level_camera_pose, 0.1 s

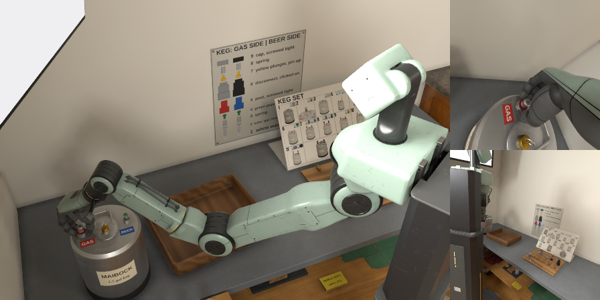R -458 1091 957, 0 100 1, -95 0 30, 30, tips 19 32 149, 30 81 150, 8 81 150, -13 48 80. Base. Camera 2115, -2 64 77, 100 3 0
R386773489500600501405500530030t500500500i500500500m500500500r500500500 B500500500

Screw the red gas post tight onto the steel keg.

R386773490500600500400500496030m500501500
